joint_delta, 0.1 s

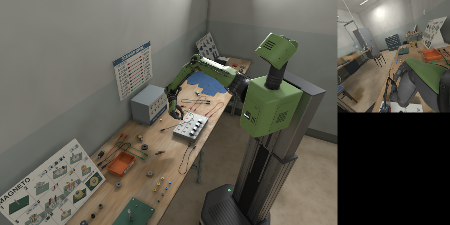R joints -58 97 76 75 101, 273 -410 165, -41 68 -61, 84 54 3, 1, tips 15 35 107, 19 56 109, 6 45 63, -10 43 55. Torso joints 771. Base. Camera 795 569 1059, -32 -73 -61, -91 41 -1

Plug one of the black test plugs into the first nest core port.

R482472526420478499t504520487i504480485m500500500r500500500 B500500500
